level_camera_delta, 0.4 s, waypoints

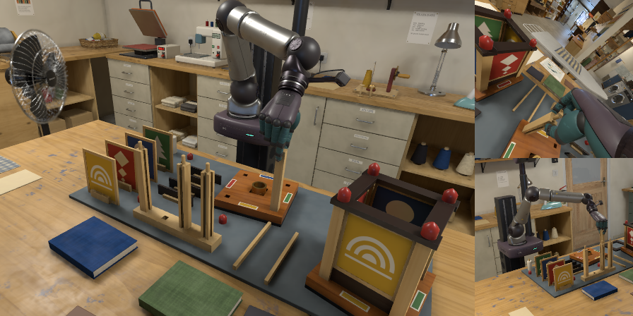R 113 300 653, -4 100 -3, -43 -4 -90, 8, tips 16 31 124, 16 62 126, 6 45 63, -10 43 56, -22 41 51. Base. Camera 493, 2 44 90, 100 -5 0

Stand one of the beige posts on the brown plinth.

R495481498500500500513t500492500i500510500m500497506r500497504l500499503 B500500500
